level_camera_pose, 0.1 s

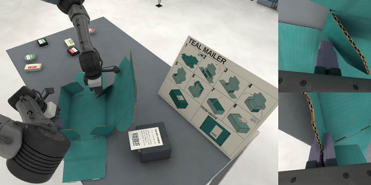R -320 700 481, 41 91 5, 91 -41 11, 3. L -188 714 678, 8 100 2, 13 1 -99, 0. Base. Camera 751, 0 73 68, 100 0 0
R420675370541591505591459511003 L453679420508600502513501401000 B500500500

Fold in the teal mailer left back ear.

R420675370541591506590459511000 L454680414507600501513501401000
